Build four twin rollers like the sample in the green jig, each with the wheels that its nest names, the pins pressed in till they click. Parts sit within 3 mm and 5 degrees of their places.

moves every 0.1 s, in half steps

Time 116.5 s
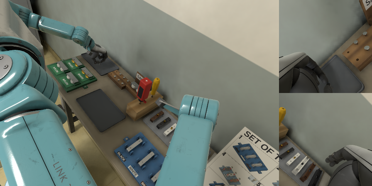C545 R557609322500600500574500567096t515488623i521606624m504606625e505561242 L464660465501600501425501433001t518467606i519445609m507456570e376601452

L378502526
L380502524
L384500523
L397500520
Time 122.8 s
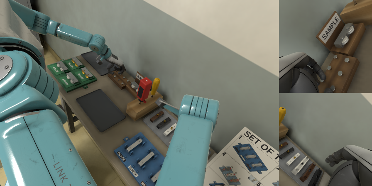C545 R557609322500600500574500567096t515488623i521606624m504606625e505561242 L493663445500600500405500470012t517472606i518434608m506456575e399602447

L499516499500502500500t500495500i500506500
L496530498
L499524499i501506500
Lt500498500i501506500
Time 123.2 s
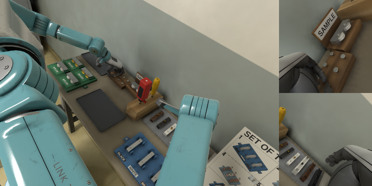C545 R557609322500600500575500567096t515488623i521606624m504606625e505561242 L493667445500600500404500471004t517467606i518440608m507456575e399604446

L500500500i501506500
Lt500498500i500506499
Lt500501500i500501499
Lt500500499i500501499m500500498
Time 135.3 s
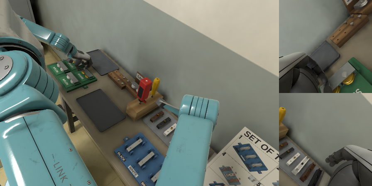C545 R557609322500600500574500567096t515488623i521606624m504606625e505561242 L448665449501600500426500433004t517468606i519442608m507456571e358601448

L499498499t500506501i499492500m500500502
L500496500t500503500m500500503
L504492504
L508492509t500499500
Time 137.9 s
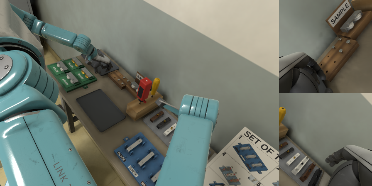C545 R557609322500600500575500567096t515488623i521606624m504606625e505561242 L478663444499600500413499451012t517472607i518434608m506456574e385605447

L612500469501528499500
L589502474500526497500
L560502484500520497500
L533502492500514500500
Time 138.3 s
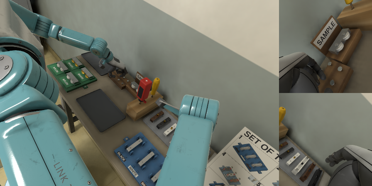C545 R557609322500600500575500567096t515488623i521606624m504606625e505561242 L497663439500600500405500468011t517472606i518434608m506456574e403605443

hold
L503500500
hold
hold
L500516500500500497500t500495500i500505500
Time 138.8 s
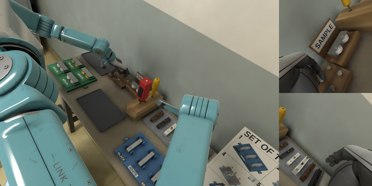C545 R557609322500600500574500567096t515488623i521606624m504606625e505561242 L499663439499600500404500471011t517472606i518434608m506456574e405604443

L499530499
L499526499i500505500
Li501505500
Li501505500
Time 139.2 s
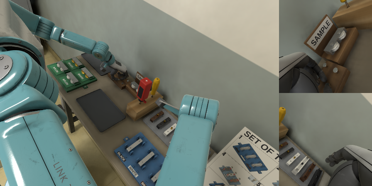C545 R557609322500600500575500567096t515488623i521606624m504606625e505561242 L499668438501600500404501471004t517467607i518440608m506457574e404606441

Lt501498500i501506500
Lt500497500i500506500
Lt500497500i500506499
Lt500500499i500502498
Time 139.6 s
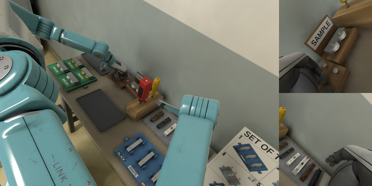C545 R557609322500600500575500567096t515488623i521606624m504606625e505561242 L499667438501600500404501471000t517466607i518445609m506457574e404606442

L499498501m500500498
L500494500e501492507
L500484500m500500497
L500474500i500501500
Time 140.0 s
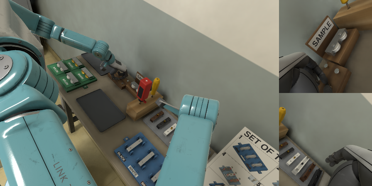C545 R557609322500600500575500567096t515488623i521606624m504606625e505561242 L499666439501600500404501471001t518467607i519445608m506457572e404604443

L487472501500498500500
L463474504500494500500
L430482509499490501500
L399492513497486500500
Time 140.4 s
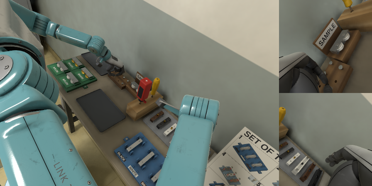C545 R557609322500600500574500567096t515488623i521606624m504606625e505561242 L491660439501600500406501467001t518467606i519445608m506457571e397604446

L380500516500484500500
L374502516500484500500
L376502514499484501500e387478515
L376502514499484501500e390468512
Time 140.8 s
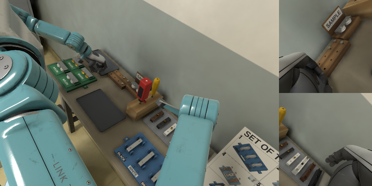C545 R557609322500600500574500567096t515488623i521606624m504606625e505561242 L466660443501600500410501456001t518467606i519445608m506457571e372602450

L376504514499484501500e392460505
L376504514500482500500e394452501
L377502516501482501500
L382502515500484503500
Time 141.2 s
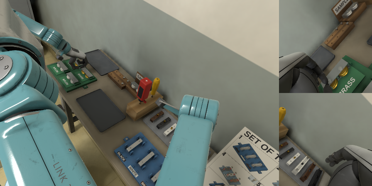C545 R557609322500600500574500567096t515488623i521606624m504606625e505561242 L439661446501600500417501445001t518467606i519445608m506457571e350592451

L394502514499484501500
L413502511499484501500
L436500506500486500500
L459500505500488500500
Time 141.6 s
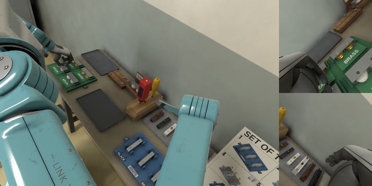C545 R557609322500600500574500567096t515488623i521606624m504606625e505561242 L420661448501600500423501436001t518467606i519445608m506457571e337580450

L479502503500492500500
L491502502
hold
hold
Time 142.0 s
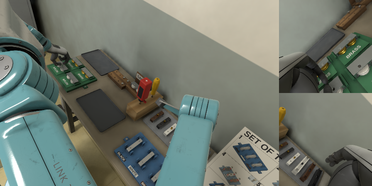C545 R557609322500600500575500567096t515488623i521606624m504606625e505561242 L418661448501600500426501433001t518467606i519445608m506457571e336578449

hold
L501504501
L503510503
L501514501
L500514500
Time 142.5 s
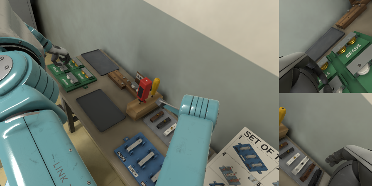C545 R557609322500600500574500567096t515488623i521606624m504606625e505561242 L418663449501600500426501433001t518467606i519445608m506457571e337579449

L500514500
L501516499
hold
L500506500
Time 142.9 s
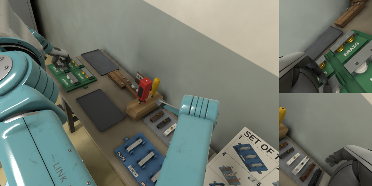C545 R557609322500600500574500567096t515488623i521606624m504606625e505561242 L418665449501600500426501433001t518466606i519445608m506457571e337581449

hold
hold
L500502500500500503500
L500500500i500501500
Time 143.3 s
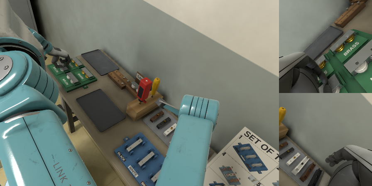C545 R557609322500600500574500567096t515488623i521606624m504606625e505561242 L418665449501600500426500433001t518466606i519445608m506457571e337581449

Lt500501500i500499500
Lt500502500i500498500
L499500499t500503500i500497500
Lt500503500i499497500
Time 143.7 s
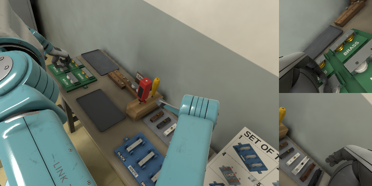C545 R557609322500600500574500567096t515488623i521606624m504606625e505561242 L418665449500600500426500433003t518468606i519443608m506457571e337581449

L499498499t500506500i499493500m500500501
L500494500i499492500m500500502
L504492504t500502500
L509492510m500500502
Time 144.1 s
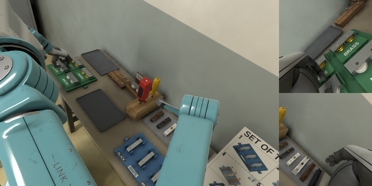C545 R557609322500600500574500567096t515488623i521606624m504606625e505561242 L418664449500600500426500433012t518473606i518435608m506457572e337581449

L512494516m500500502
L513500518
L509510513
L504522504
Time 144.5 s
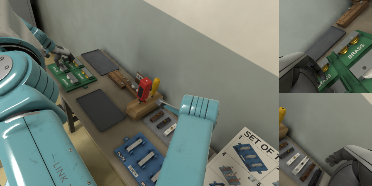C545 R557609322500600500575500567096t515488623i521606624m504606625e505561242 L420664452500600500426500433012t518473606i517434608m506457574e338582449

L500530500
L499536499t500500501
L499530499
hold
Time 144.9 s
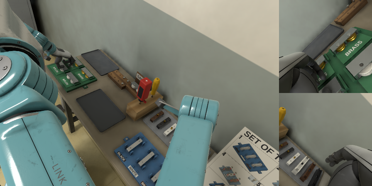C545 R557609322500600500574500567096t515488623i521606624m504606625e505561242 L421668452500600500425500433010t516470603i517434608m506457574e339585449

Lt502502504
L497518503
Lt502503505
L499508501t502504506
L499492501
L499478501500498500500t502505506
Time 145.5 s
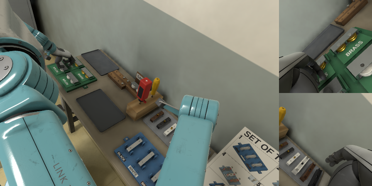C545 R557609322500600500575500567096t515488623i521606624m504606625e505561242 L421667452500600500426499433011t517471606i517434608m506457574e339584449

L499468499t502504504
L519472497t500500499
L551486497t499498497
L588498496e561562505
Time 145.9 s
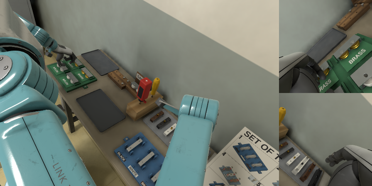C545 R557608322500600500575500567096t515488623i521606624m504606625e505561242 L425662452500600500426500433013t518474608i517434608m506457574e341585450

L618502491
L635502489
L639500488
L641500490
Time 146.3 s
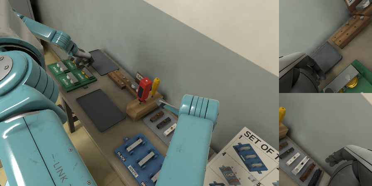C545 R557609322500600500575500567096t515488623i521606624m504606625e505561242 L452663450500600499426499433012t518473607i517434608m506457574e363602449

L641500490e634540482
L641502490e636524478
L641500490
L635502489
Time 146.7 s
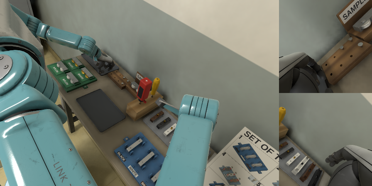C545 R557609322500600500575500567096t515488623i521606624m504606625e505561242 L482663447499600499426499433012t518473607i517434608m506457574e392608444

L628502490
L604502493501500499500
L572502497
L540504499
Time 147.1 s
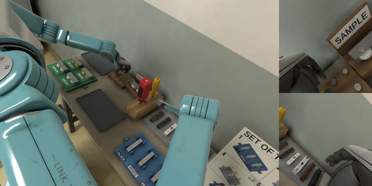C545 R557609322500600500575500567096t515488623i521606624m504606625e505561242 L504663445499600499426499433012t518473607i517434608m506457574e414606436

L514502501
hold
hold
L500502500
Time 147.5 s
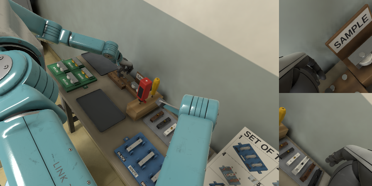C545 R557609322500600500574500567096t515488623i521606624m504606625e505561242 L506663446499600500426499433012t518473607i517434608m506457574e415605435

hold
L500504500t500498500i500503500
L500516500t500495500i501506500
L500528497501502499500
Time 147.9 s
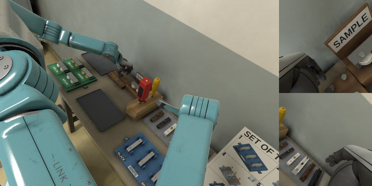C545 R557609322500600500574500567096t515488623i521606624m504606625e505561242 L506665446499600500426499433009t518471607i518437608m506457574e416606434

L500522497i501506500
Lt500498500i500506500
L499502501t500498500i500506500
Lt500497499i501506499
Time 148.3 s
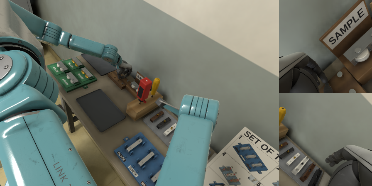C545 R557609322500600500575500567096t515488623i521606624m504606625e505561242 L506668445500600500425500433002t518467607i518444609m506457574e415607433

Lt500497500i501505499
Lt500500499i500502498
Lm500500498
L500498500i500501499
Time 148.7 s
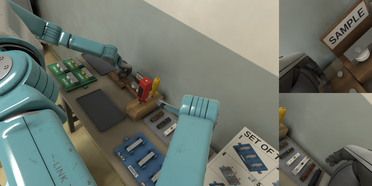C545 R557609322500600500575500567096t515488623i521606624m504606625e505561242 L506668445500600500425500433001t518467607i519446608m506457574e415607433

L500494500m500500497
L501484501
L501474501
L487470501e485492522
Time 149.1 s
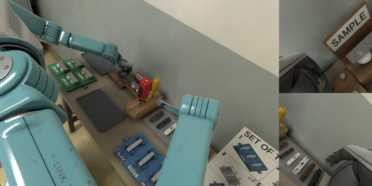C545 R557609322500600500574500567096t515488623i521606624m504606625e505561242 L506665446500600500425500433001t518467606i519446608m506457571e415606434

L460474503
L427482509
L399492513
L382498515
